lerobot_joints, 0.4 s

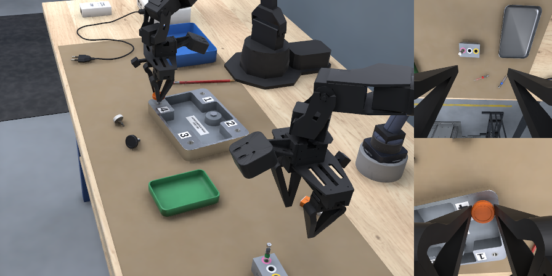R joints 22 10 110 1 60 -156, 401 -327 908, -1 0 -100, -2 -100 0, 29. L joints 39 2 96 -3 82 40, 354 245 1032, 4 3 -100, -1 100 3, 66. Camera 686 709 1552, -30 -76 -58, -94 33 5
{"right_j1.pos": 22.5, "right_j2.pos": 10.3, "right_j3.pos": 109.8, "right_j4.pos": 0.5, "right_j5.pos": 60.2, "right_j6.pos": -156.4, "right_grip.pos": 44, "left_j1.pos": 39.0, "left_j2.pos": 2.1, "left_j3.pos": 95.7, "left_j4.pos": -2.9, "left_j5.pos": 81.6, "left_j6.pos": 39.7, "left_grip.pos": 100}

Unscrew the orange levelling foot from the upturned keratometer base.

{"right_j1.pos": 22.5, "right_j2.pos": 10.3, "right_j3.pos": 109.8, "right_j4.pos": 0.3, "right_j5.pos": 60.2, "right_j6.pos": -166.1, "right_grip.pos": 66, "left_j1.pos": 39.0, "left_j2.pos": 2.1, "left_j3.pos": 95.7, "left_j4.pos": -2.9, "left_j5.pos": 81.6, "left_j6.pos": 39.7, "left_grip.pos": 100}
